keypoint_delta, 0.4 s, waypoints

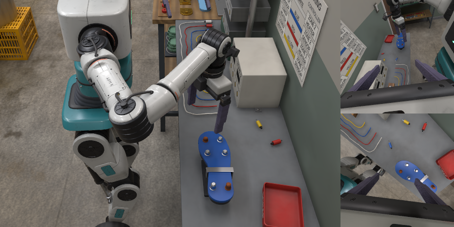R 105 769 814, -4 100 3, 54 5 -84, 128. L 65 614 1177, 24 66 -72, -97 12 -22, 128. Base. Camera 956, 0 69 73, 100 0 0

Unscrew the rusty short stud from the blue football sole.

R503497495515508495507494490 L500500500
